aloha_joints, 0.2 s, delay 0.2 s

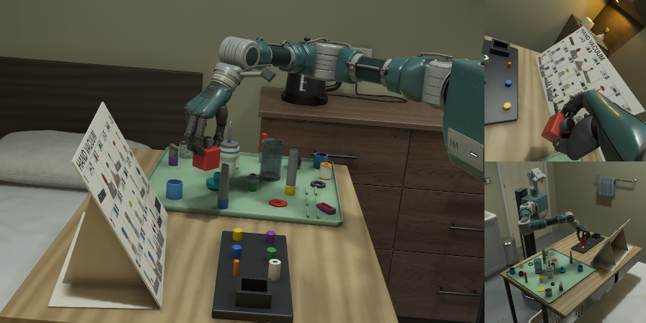R joints 88 59 -81 96 89 -60 1, 597 -203 185, 0 0 -100, 81 59 0, 38, tips 15 20 124, 23 73 126, 6 73 125, -10 42 56, -22 41 51. Torso joints 647. Base. Camera 880 1192 615, -24 -92 -31, -97 23 7
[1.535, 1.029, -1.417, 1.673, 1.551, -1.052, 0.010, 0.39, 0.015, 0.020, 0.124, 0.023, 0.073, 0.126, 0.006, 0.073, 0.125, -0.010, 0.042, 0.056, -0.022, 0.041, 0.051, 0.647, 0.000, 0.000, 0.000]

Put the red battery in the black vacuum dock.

[1.537, 0.847, -1.440, 1.694, 1.541, -1.034, 0.029, 0.24, 0.018, 0.054, 0.113, 0.021, 0.054, 0.121, 0.005, 0.055, 0.119, -0.011, 0.042, 0.056, -0.021, 0.041, 0.052, 0.646, 0.000, 0.000, 0.000]
